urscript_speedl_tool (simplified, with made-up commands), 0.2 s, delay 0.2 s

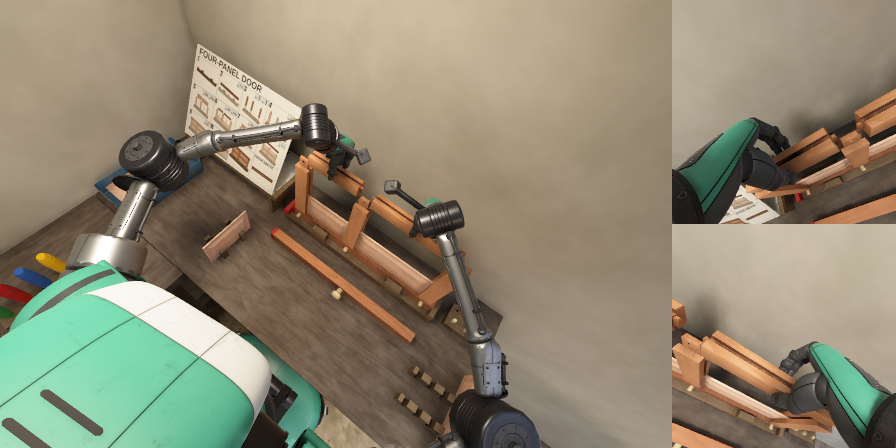R 268 609 344, -5 100 0, 62 3 78, 25, tips 15 29 126, 23 69 126, 7 70 125, -10 43 56, -22 42 51. L 72 600 496, -3 100 -7, -55 -8 -83, 25, tips 13 -26 127, 24 -65 124, 6 -66 125, -10 -40 61, -20 -39 55. Base. Camera 964, 10 87 49, 99 -12 0

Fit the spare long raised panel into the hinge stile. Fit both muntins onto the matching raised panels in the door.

right: speedl(in_tool([-0.003, -0.002, 0.038, 0.00, 0.00, 0.00]), a=5)
right: rq_move(228)
right: set_thumb([0.000, 0.000, 0.000])
right: set_index([0.000, 0.000, 0.000])
right: set_middle([0.000, 0.000, 0.000])
right: set_ring([0.000, 0.000, 0.000])
right: set_little([0.000, 0.000, 0.000])
left: speedl(in_tool([-0.003, -0.004, 0.051, 0.00, 0.05, 0.00]), a=5)
left: rq_move(229)
left: set_thumb([0.000, 0.000, 0.000])
left: set_index([0.000, 0.000, 0.000])
left: set_middle([0.000, 0.000, 0.000])
left: set_ring([0.000, 0.000, 0.000])
left: set_little([0.000, 0.000, 0.000])
set_base([0.000, 0.000, 0.00])
